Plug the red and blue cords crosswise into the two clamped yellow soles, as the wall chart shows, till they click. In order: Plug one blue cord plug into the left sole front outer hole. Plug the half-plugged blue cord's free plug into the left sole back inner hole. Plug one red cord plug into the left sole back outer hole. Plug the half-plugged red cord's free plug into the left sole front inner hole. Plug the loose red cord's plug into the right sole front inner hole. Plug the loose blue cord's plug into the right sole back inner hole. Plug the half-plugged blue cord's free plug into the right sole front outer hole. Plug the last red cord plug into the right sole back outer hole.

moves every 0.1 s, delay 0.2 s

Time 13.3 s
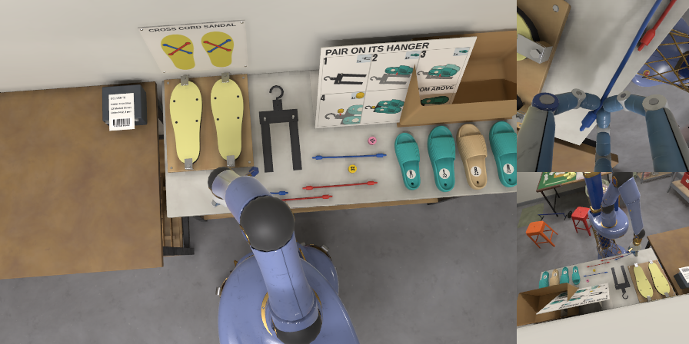C580 R474833291500600500509500400004t500487633i507505633m493505632e500699261

R499475514507504503500t500503498m502498498
R499469517510513505500
R499469517511521508500
R499471516510525510500
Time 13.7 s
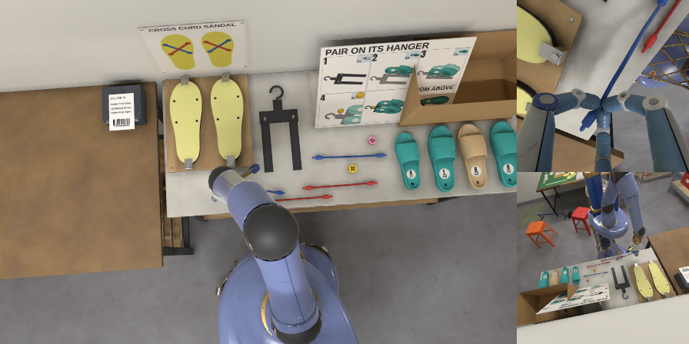C580 R474826295497600507504507400004t500487633i507505633m493505632e502695257

R500473515509526510500t500504498i497497497m503497498
R500476514508527511500
R499477512507526512500
R499478512506526513500
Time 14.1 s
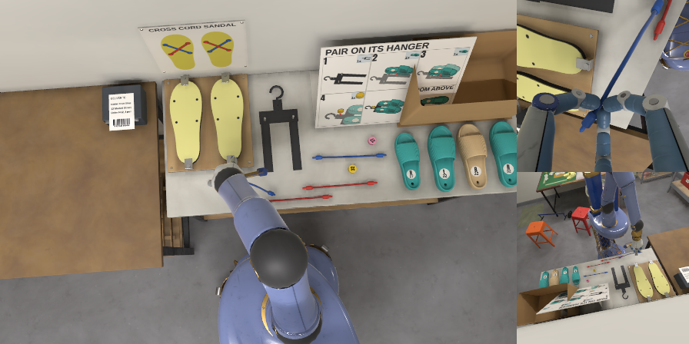C580 R474814302489597524467519408004t500487633i507505633m493505632e505689246

R499479511506526514500
R499481511505525514500
R499481512504524515500i497497498
R497483513504524516500i498497498m502498498
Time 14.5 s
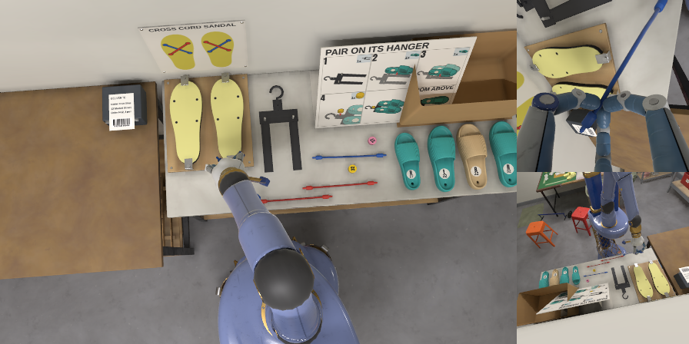C580 R473803308482590539428515432004t500487633i507505633m493505632e507684237

R495484513503524517500
R493487514502524518500t500503498
R491489515501523518500m502498499
R488492515500522519500
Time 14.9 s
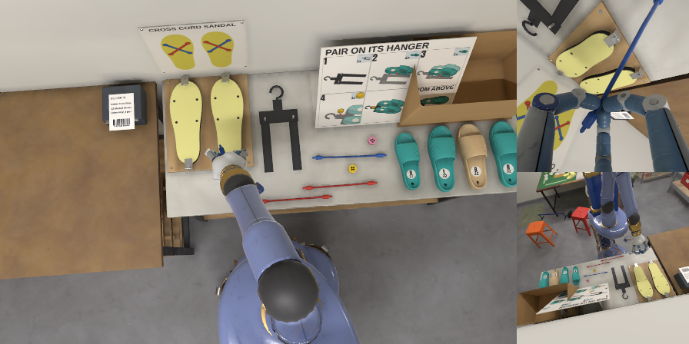C580 R471797313477584549409500458004t500487633i507505633m493505632e508683234

R486494516500522519500
R486497516499522520500
R484499515498521520500
R484500515498520521500i498498498
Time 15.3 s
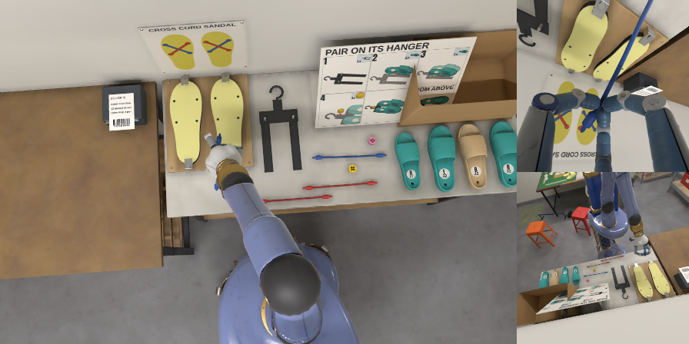C580 R466794320472577557404474489004t500487633i507505633m493505632e509684236

R484500515498520521500
R484501514497520522500e507509522
R484502514497520522500e507510524
R484503515497519522500
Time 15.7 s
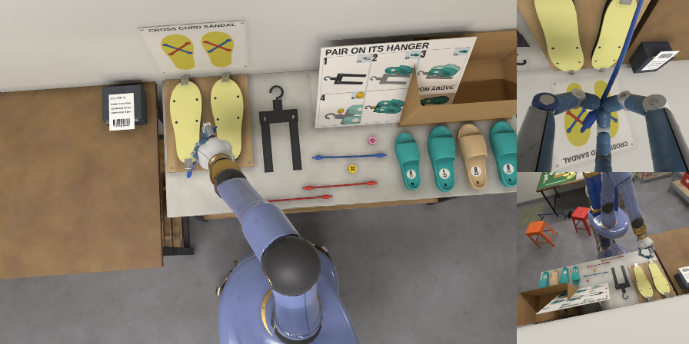C580 R460794327468570564418446518004t500487633i507505633m493505632e510687243

R484505515497519522500
R484506515496519522500
R484508515496518523500
R483509515497517523500
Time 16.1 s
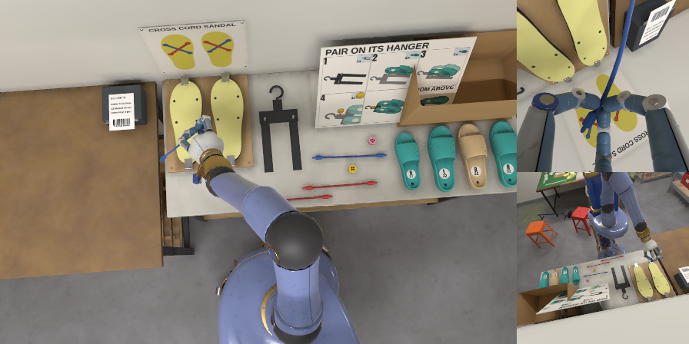C580 R453795333466563570447426541004t500487633i507505633m493505632e512691254

R484511515497517523500
R483512515497517524500
R483513515497517525500e506533534
R483515515497516525500
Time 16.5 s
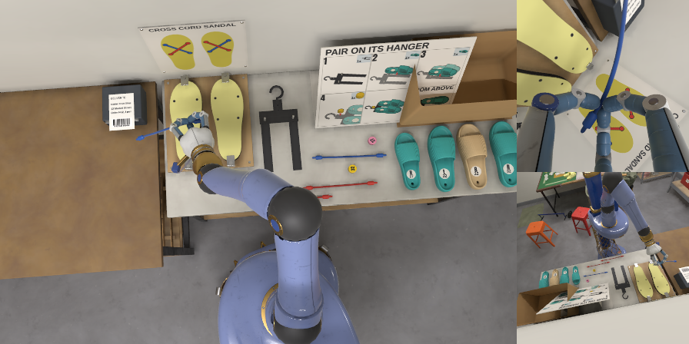C580 R446799340465555576486417554004t500487633i507505633m493505632e513700266

R483516516498515525500
R481516517499514525500
R481517518499513526500
R482519520500512527500
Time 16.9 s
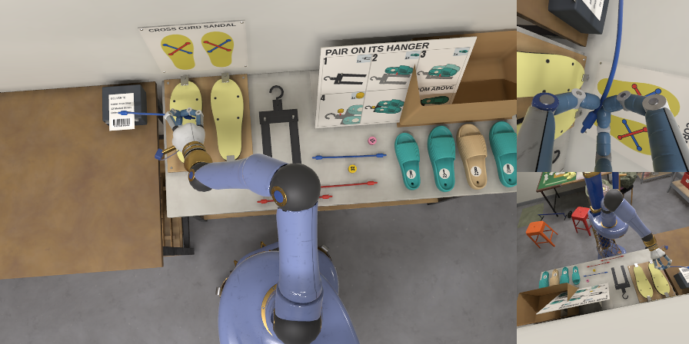C580 R439805347465546582529422556004t500487633i507505633m493505632e514714279

R482521522501511528500e501557525
R482523525502509528500e501563522
R483525528503508528500
R484526530504505523500
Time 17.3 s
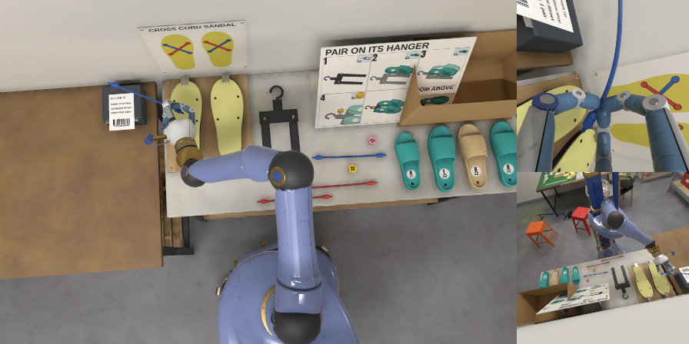C580 R432813356465533588566442548004t500487633i507505633m493505632e514735290

R486526530504502517500
R490521523504500510500
R493514515503499504500m501498499
R496507507
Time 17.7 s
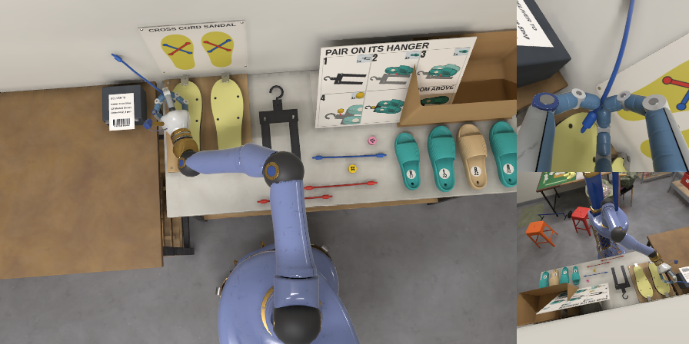C580 R426823369465518592584463540004t500487633i507505633m493505632e511759295

hold
hold
hold
hold
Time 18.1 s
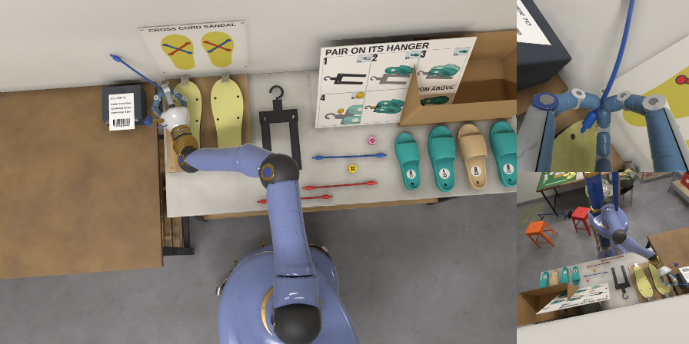C580 R425826372464516592584463540004t500487633i507505633m493505632e509765295

hold
R499499500
hold
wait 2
R500505500
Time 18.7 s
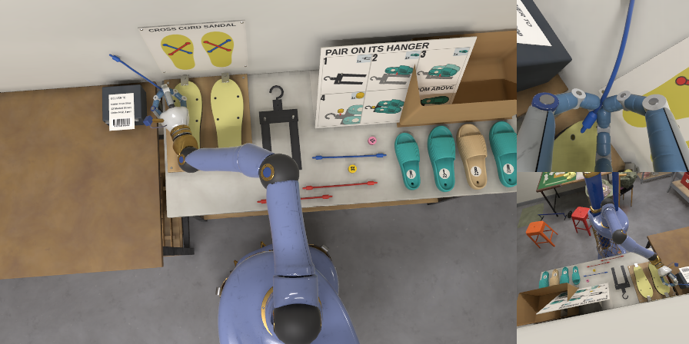C580 R425826372463516592584463540004t500487633i507505632m493505632e509765295

R500510499
R501510498
R501507498
R501505500
R501504502
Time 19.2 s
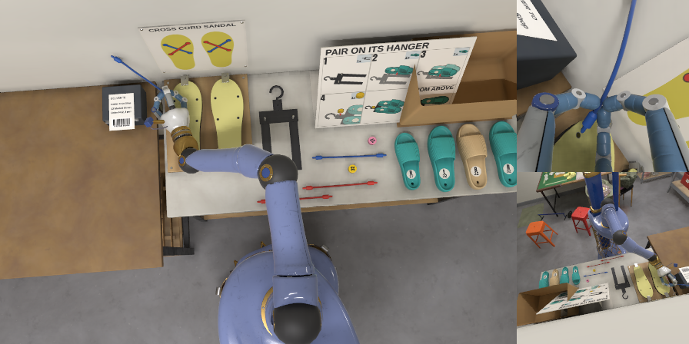C580 R425829372463516592584463540004t500487633i507505632m493505632e508767295

R502503502
R503503502
R502503501
R501503501
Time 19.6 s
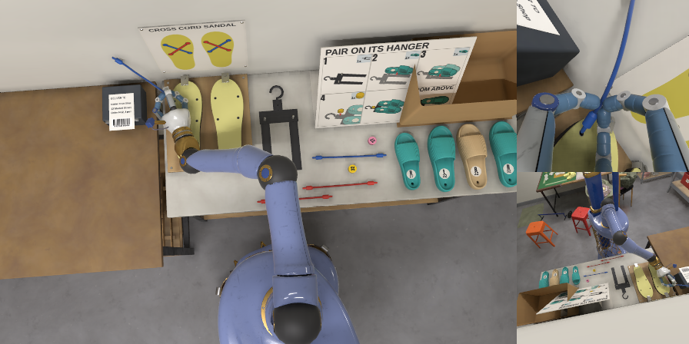C580 R425830372463516592584463540004t500487633i507505632m493505632e508769295

R500502500
hold
hold
hold
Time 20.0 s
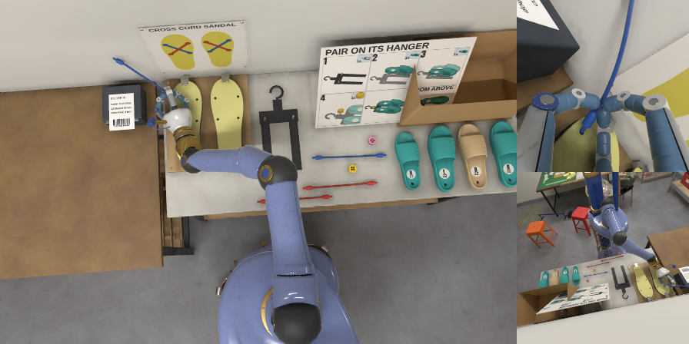C580 R426831373463516592584463540004t500487633i506505632m493505632e508769295

hold
hold
hold
hold
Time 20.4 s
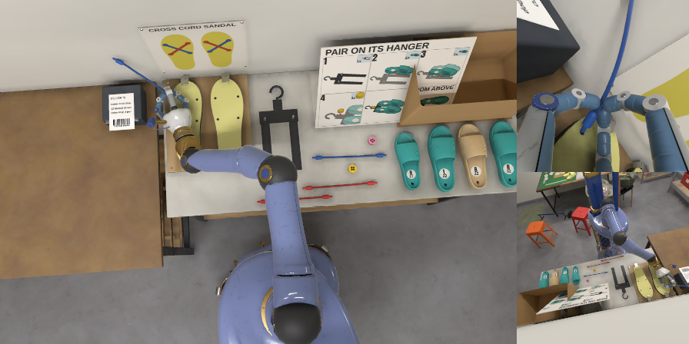C580 R425831373463516592584463540004t500487633i506505632m493505632e508769295

hold
hold
hold
R503500497500500498500
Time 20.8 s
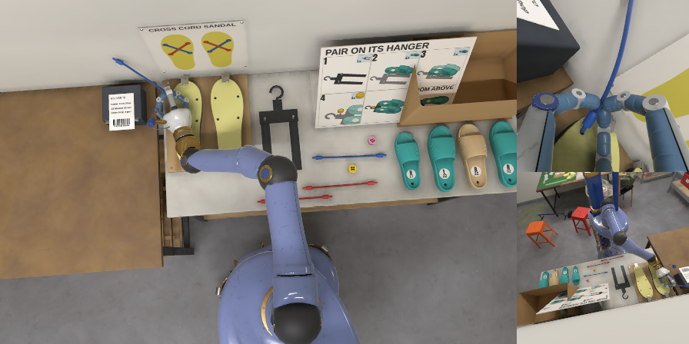C580 R425831373463516592584463540004t500487633i506505632m493505632e508769295

R506500494499499496500
R507499492499499495500
R507499492499499495500
R506500493499499495500
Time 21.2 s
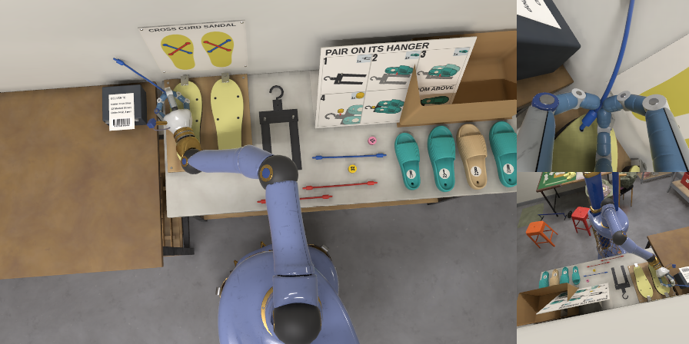C580 R426831372463517591583461541004t500487633i507505633m493506632e509768295

R507500494498500496500
R505502496499500497500
R502504498499500498500
R500506500498500497500
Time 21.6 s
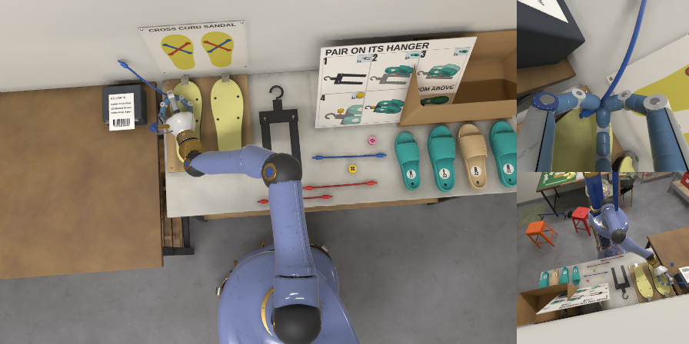C580 R429831368463521591580457542004t500488633i508506633m493504632e511764295

R500506500496499496500e500497500
R501506500495499495500t500502499e502496500
R501508500495499494500i497497498
R501510501
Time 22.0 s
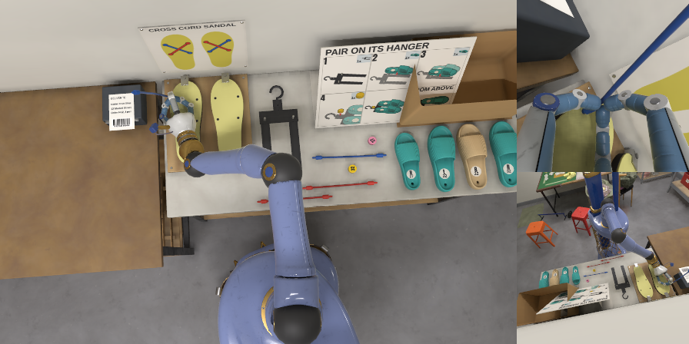C580 R429832368464525590578455544003t500489633i508506633m493504632e510762295

R501510501498500498500i498497499
R501510501
R501507502
R501506502i497496498
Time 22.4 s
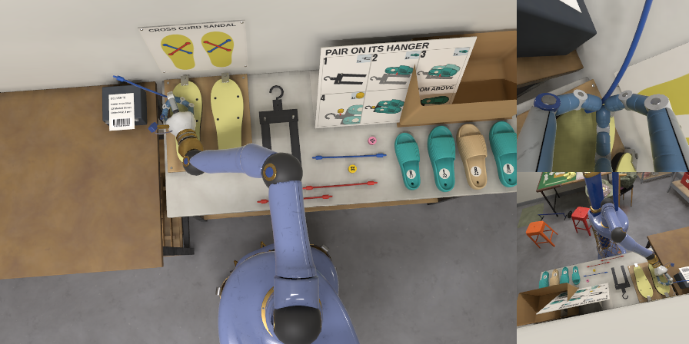C580 R429834368464530588575453546003t500490632i508507633m494504632e510761295

Ri496496498
R500502502
R501498502t500501500i495496497m501499499
R500497502
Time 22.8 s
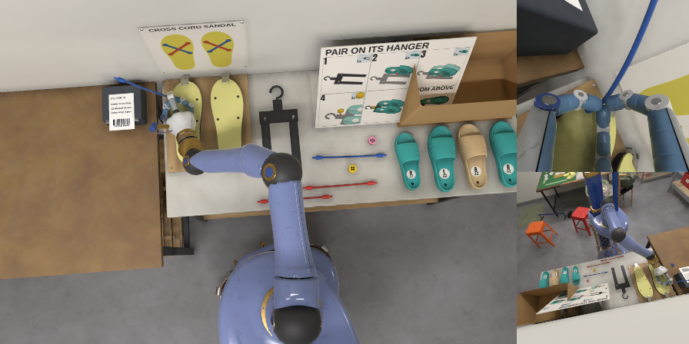C580 R429834368464530588575453546003t500490632i509507634m494504631e510761295

Ri496496497
Rt500501499
hold
Ri497496498m500500501
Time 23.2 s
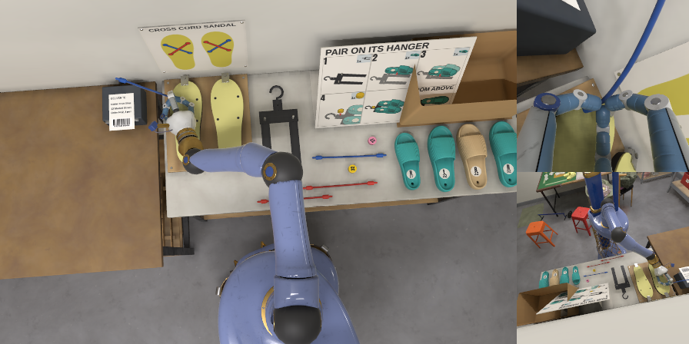C580 R429833368465531588575453547003t500489632i508507633m494504631e510760295

Ri496496497m501499500
Rt500503499i495495497m502499499
hold
Rt500502499
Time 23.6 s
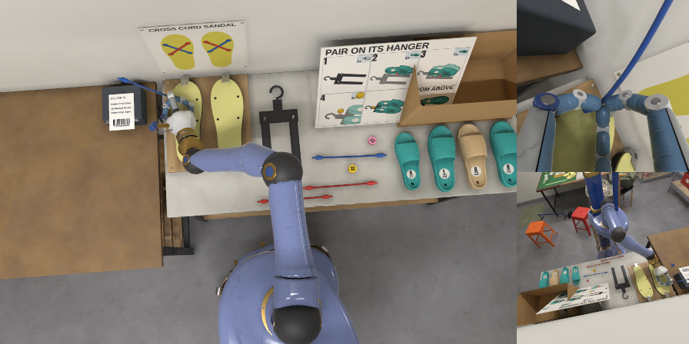C580 R429833368465531588575453547003t500489632i508507633m494503631e510760295

Ri496496497m501500500
Rm500501500
Rt500501500i497497498
Ri498497498m499501500
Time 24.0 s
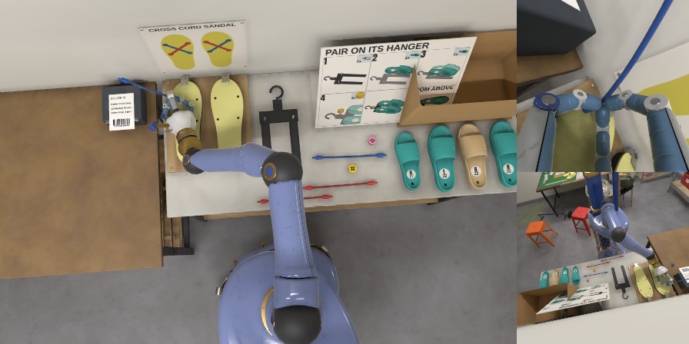C580 R429833368465531588575453547002t500489632i508506634m495503631e510760295

R500498501t500496500i503500499m494503501
Rt500490500i509504499m488507501
R499498501t500488501i512505499m486508501
R499498500i513505501
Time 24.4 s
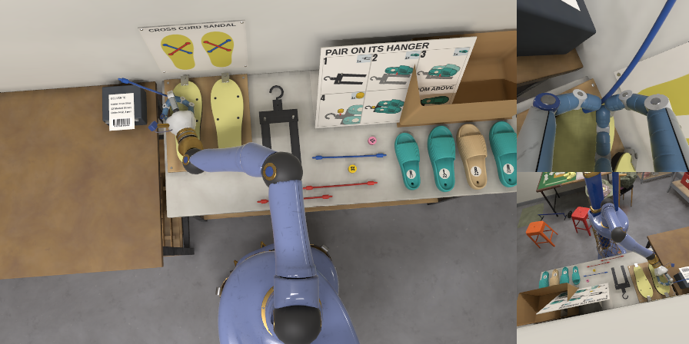C580 R429833368465531588575453547005t500488632i508507633m493504631e510760295

Rt500496500i511504501
Ri508503500
Ri505502500
hold
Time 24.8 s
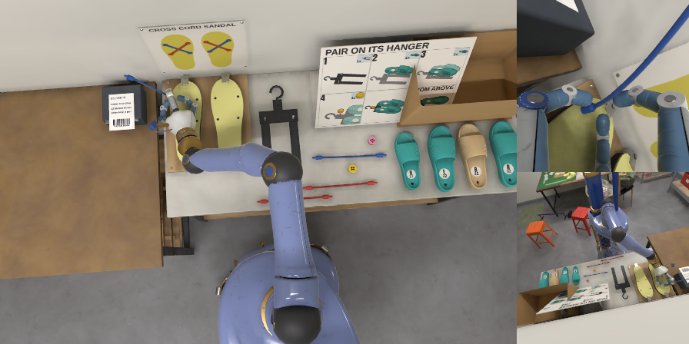C580 R429832369465531588575453547031t500477633i520512632m480512632e510760295

Ri499499500
Ri497498500
hold
Ri497498500
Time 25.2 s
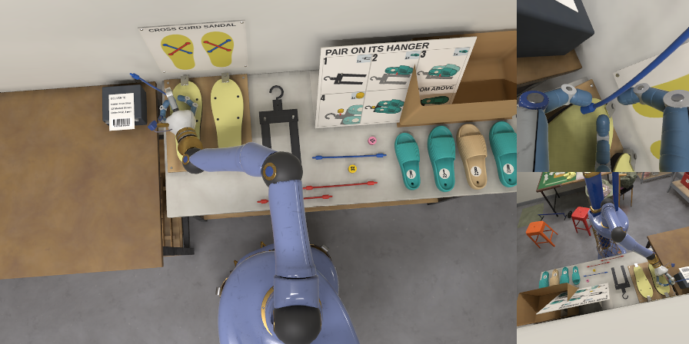C580 R429832369465531588575453547034t500476633i524514632m479512633e510760295

Ri497499500
hold
Ri498499500
hold
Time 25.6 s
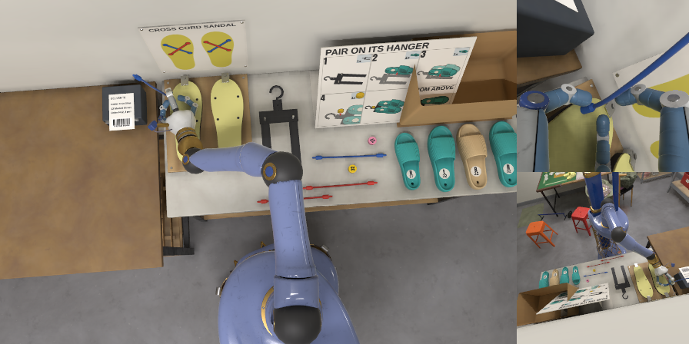C580 R429832369465531588575453547032t500476633i521512633m479512633e510760295

hold
hold
hold
hold
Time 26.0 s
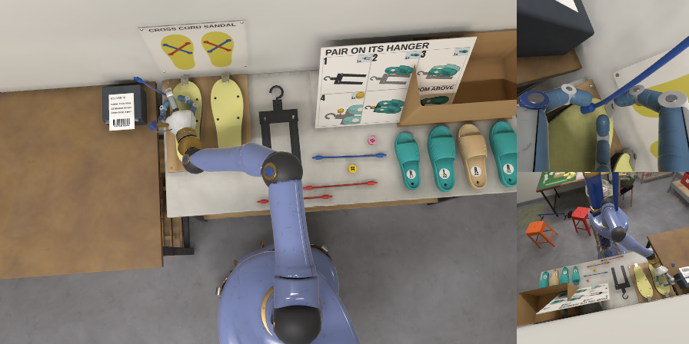C580 R429832369465531588575453547032t500476633i520512633m479512633e510760295

hold
hold
Ri500499500
hold
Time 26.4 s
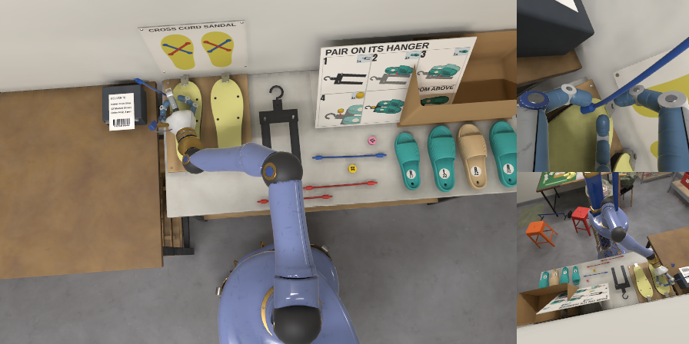C580 R429832369465531588575453547032t500476633i520512633m479512633e510760295

R501498497500499499500
R505493488499497499500
R509488480499495495500
R508484476505492484500
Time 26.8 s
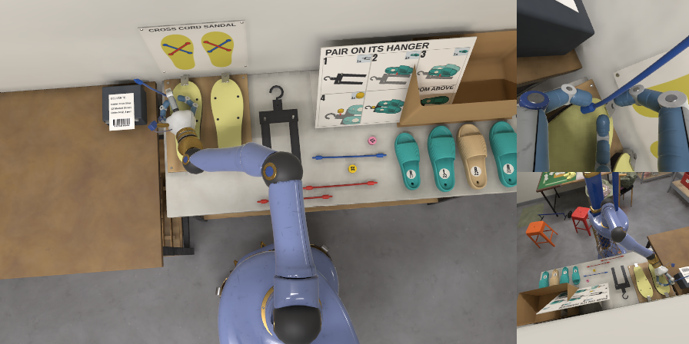C580 R429832368464531588574453547031t500476633i520512633m479512633e510759295

R503484478512490473500i500501500
R497485484517490466500
R494487490519491462500e464474488
R491489494520492460500
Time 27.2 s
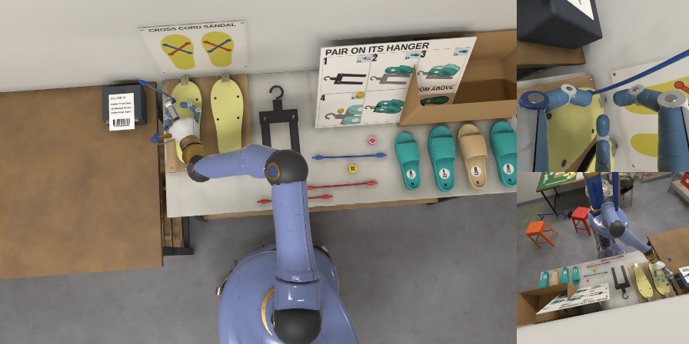C580 R432826359462533586557435550031t500476633i520511633m479512633e511747293

R490490497520493460500
R490489498520495459500
R490489498519496458500e458492481
R490490498518497458500e462495481
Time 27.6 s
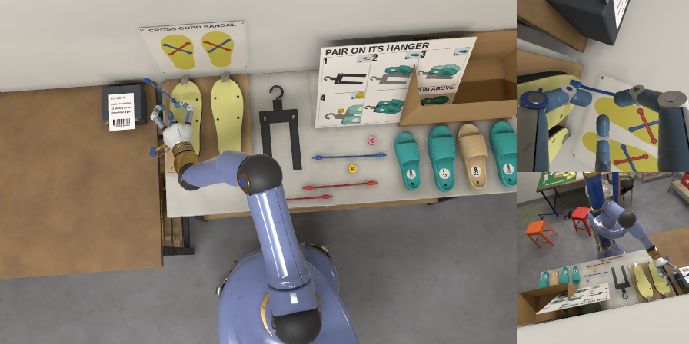C580 R429822356468528590506405532032t500476633i520512633m479512633e495738288

R491489500517499458500e463498480
R492488500516500458500e464500479
R493487501516502457500e467502479
R495487502514504457500e469504480
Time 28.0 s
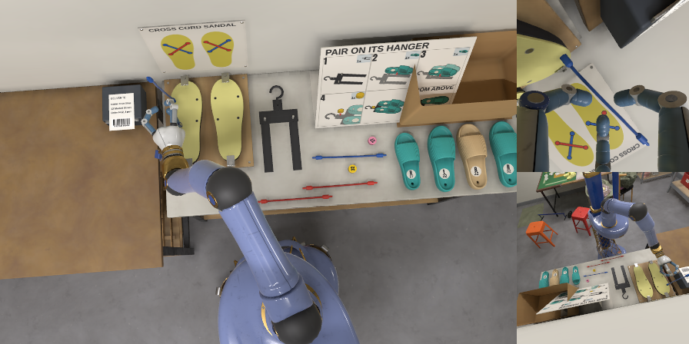C580 R425818356478520595449414506032t500476633i520512633m479512633e479735280

R496486503513506457500e471506480
R497485503511508457500e474509482
R498485504509509459500
R498485504507509466500
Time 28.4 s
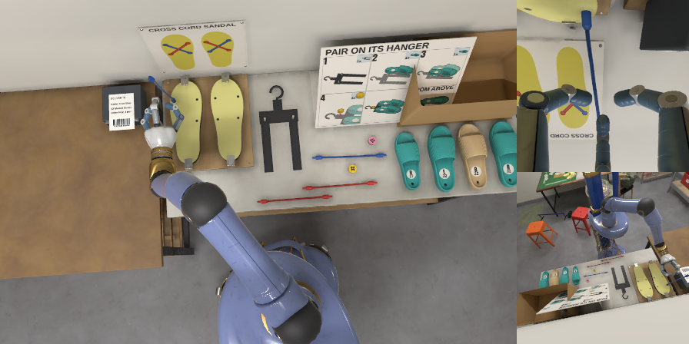C580 R424812357491510599409460496032t500476633i520512633m479512633e467736272

R498487503505508476500
R499493501503505488500
R500498501501502496500
hold
